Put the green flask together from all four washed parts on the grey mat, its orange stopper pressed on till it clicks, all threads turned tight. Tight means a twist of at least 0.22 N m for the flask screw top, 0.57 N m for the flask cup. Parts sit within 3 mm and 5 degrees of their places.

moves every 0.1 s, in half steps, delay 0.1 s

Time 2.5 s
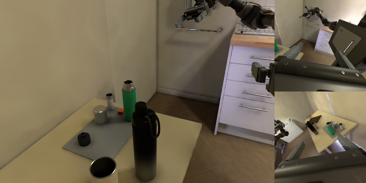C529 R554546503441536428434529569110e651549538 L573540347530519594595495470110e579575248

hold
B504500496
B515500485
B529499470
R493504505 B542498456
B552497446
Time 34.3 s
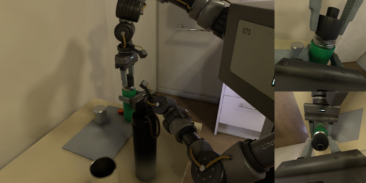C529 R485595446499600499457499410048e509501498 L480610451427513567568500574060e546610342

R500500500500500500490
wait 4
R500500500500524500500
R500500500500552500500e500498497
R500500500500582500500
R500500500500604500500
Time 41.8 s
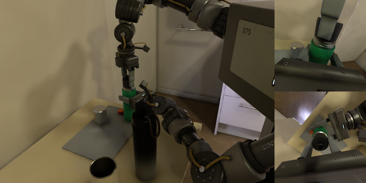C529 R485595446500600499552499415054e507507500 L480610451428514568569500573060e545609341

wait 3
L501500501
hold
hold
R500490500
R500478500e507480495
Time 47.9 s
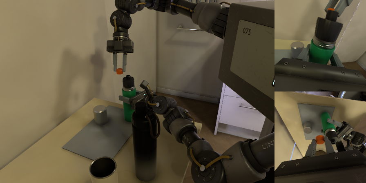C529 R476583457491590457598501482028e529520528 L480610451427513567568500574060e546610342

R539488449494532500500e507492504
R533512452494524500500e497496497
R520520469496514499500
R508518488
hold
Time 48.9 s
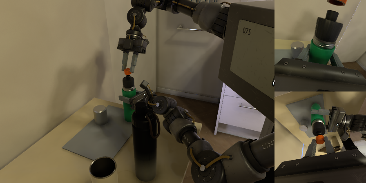C529 R485581446479588457590500455028e530520529 L480610451427513567568500574060e546610342

R497506497504502498500
R498510496504502498500
R498512496
R499512499
R500512500
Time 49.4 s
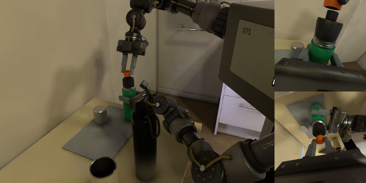C529 R484583445479589459589500455028e528519527 L480610451427513567568500574060e546610342

R501510501
R501512501
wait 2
R500510503
R500506503
R500502503
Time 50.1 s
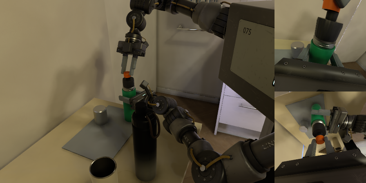C529 R484584445479588458589500455028e528520527 L480610451427513567567500574060e546610342

R501496501
R500494500
R501492499
hold
R500498500
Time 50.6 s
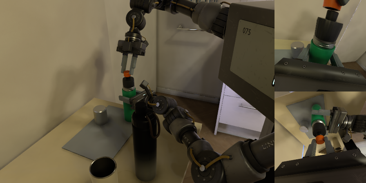C529 R484583445479589459589500455028e528519527 L480610451427513567568500574060e546610342

hold
hold
R500498500501500499500
R500496500
R500494500506500497500
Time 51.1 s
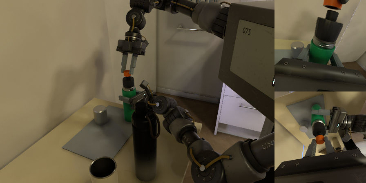C529 R484583445480589459589500455028e528519527 L480610451427513567568500574060e546610342

R501492501508500494500
R501494499508500494500
R501498499506500497500
R500500500
hold
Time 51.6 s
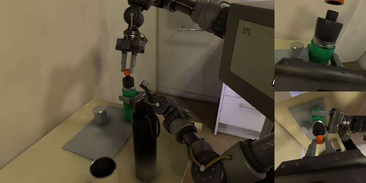C529 R484581445483592464589499455028e525516524 L480610451427513567568500574060e546610342

hold
hold
R500502500501500499500
R500504500
R500508500
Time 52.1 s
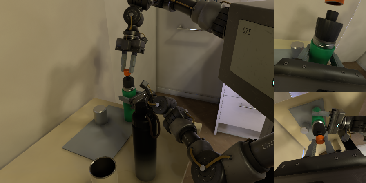C529 R484581445483592465589499455028e525516524 L480610451427513567568500574060e546610342

R501512501
R501514501
R500512500
R500510500501498499500
R500510500
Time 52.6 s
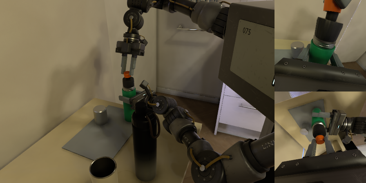C529 R484584445483592465589499455028e524517524 L480610451427513567568500574060e546610342

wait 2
R501508501
R501504501
R500500500
R500496500
R500494500
R500492500
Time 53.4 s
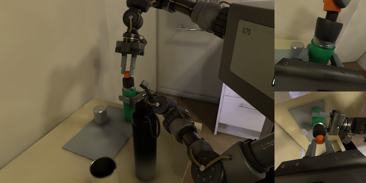C529 R484584445484592465589498455028e524517523 L480610451427514567568500574060e546610342

hold
hold
hold
R501502499
R501504499499500501500
R501508499
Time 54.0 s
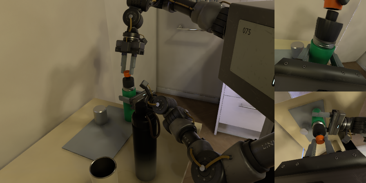C529 R484583445484592465590498455028e524517523 L480610451427513567568500574060e546610342

R500510500
R500508500e503496503
R500510500
hold
R501510501
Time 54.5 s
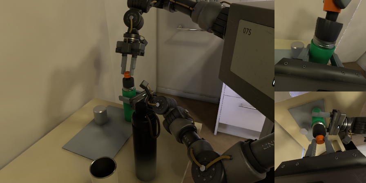C529 R484584445483592464590499455028e524517524 L480610451427513567567500574060e546610342

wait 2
R500508500
R500504500
R500500500
R500496500
R501492499
hold
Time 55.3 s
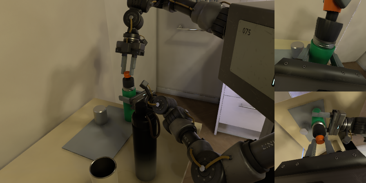C529 R484584445484592465590499455028e524516523 L480610451427514567568500574060e546610342

R500496500
hold
hold
hold
R501500501497500503500
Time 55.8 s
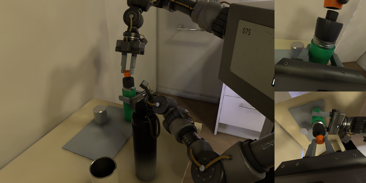C529 R484583445484592465590499455028e524516523 L480610451427514567568500574060e546610342

R501500501496500504500
R503498503492500506500
R504498504488500508500
R504498504489500506500
R502500504492500503500
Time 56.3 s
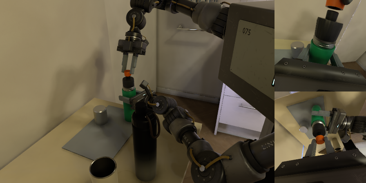C529 R485583446479589459589500455028e528519527 L480610451427514567568500574060e546610342

R500502500496500502500
R499504499
R501506499
R501508499
R500508500
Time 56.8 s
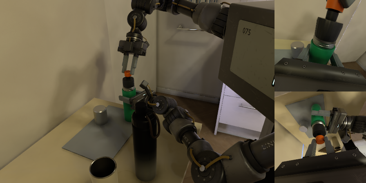C529 R485584446478587456589500455028e530521529 L480610451427513567568500574060e546610342

hold
R500502500
hold
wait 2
R500504500
R500508500
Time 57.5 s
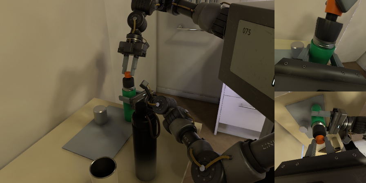C529 R485585446478587456589500455028e530522530 L480610451427513567568500574060e546610342

R500512500
R501516499
R501516499
R501516501
hold
